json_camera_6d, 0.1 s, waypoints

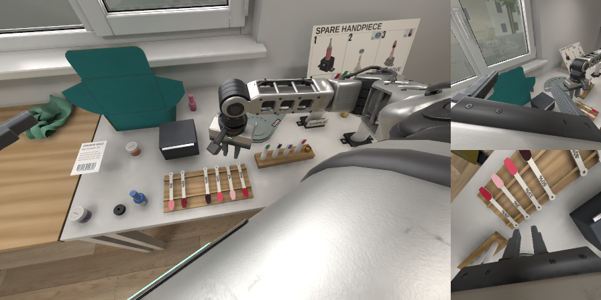R 17 9 534, 0 56 83, -96 -24 16, 23. L -314 -70 222, 41 -71 57, 83 55 9, 110. Base. Head -33 56. Camera 525, 0 -56 -83
{"right": {"position": [0.017, 0.009, 0.534], "rotation": [-0.287, 0.797, -0.532, -0.958, -0.239, 0.159], "gripper": 0.023}, "left": {"position": [-0.314, -0.070, 0.222], "rotation": [0.377, -0.431, -0.820, 0.829, 0.551, 0.092], "gripper": 0.110}, "base": [0.000, 0.000, 0.000], "head": [-0.568, 0.978]}

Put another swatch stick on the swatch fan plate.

{"right": {"position": [0.018, 0.027, 0.522], "rotation": [-0.107, 0.821, -0.561, -0.994, -0.088, 0.061], "gripper": 0.023}, "left": {"position": [-0.315, -0.069, 0.222], "rotation": [0.377, -0.432, -0.819, 0.830, 0.551, 0.092], "gripper": 0.110}, "base": [0.000, 0.000, 0.000], "head": [-0.555, 0.970]}
